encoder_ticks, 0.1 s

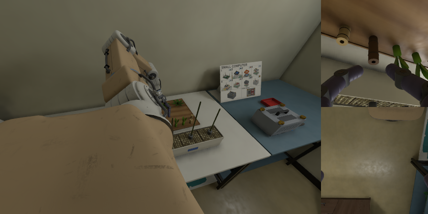R joints 126 22 -103 103 -84 32 79, 366 -182 307, 0 0 -100, 0 100 0, 126, tips 0 -74 146, 0 74 147. L joints 36 107 -84 90 -28 42 -62, 188 576 94, 26 -43 -87, 85 52 0, 28, tips 0 23 146, 0 -22 147. Torso joints 517. Base. Head 77 40. Camera 38 85 615, 17 74 -65, 97 -23 0
3485,2300,879,3226,1098,2410,2952,126,0,-74,146,0,74,147,2453,3271,1094,3069,1727,2524,1343,28,0,23,146,0,-22,147,517,0,0,2048,2923,2508

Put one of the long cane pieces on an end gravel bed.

3485,2300,879,3226,1097,2410,2953,126,0,-74,146,0,74,147,2455,3272,1092,3073,1730,2519,1343,29,0,23,146,0,-22,147,517,0,0,2048,2922,2508
